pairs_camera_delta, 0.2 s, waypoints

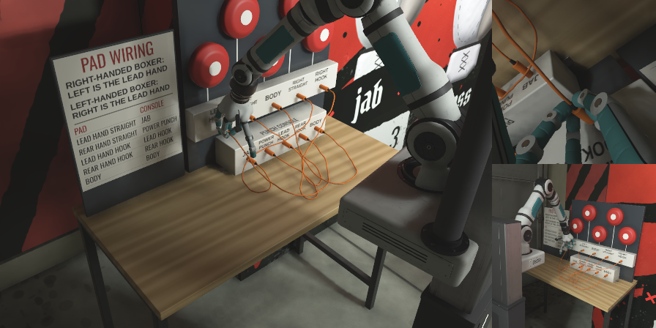R -53 -100 1508, -23 63 74, -60 -69 40, 92, tips 0 -119 127, 9 -3 148, 14 16 151, -14 17 151, -9 -3 148. Base. Camera 942, 1 -83 -56

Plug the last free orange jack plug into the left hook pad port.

position x=-1 y=+0 z=+1 rotation rx=-0.1 ry=+0.0 rz=-0.1 grip=-15 thumb thumb_x=+0 thumb_y=+0 thumb_z=+0 index index_x=-14 index_y=+5 index_z=-9 middle middle_x=-8 middle_y=-5 middle_z=-3 ring ring_x=+8 ring_y=-5 ring_z=-3 little little_x=+14 little_y=+5 little_z=-8 | base forward=+0 left=+0 turn_left=+0.0
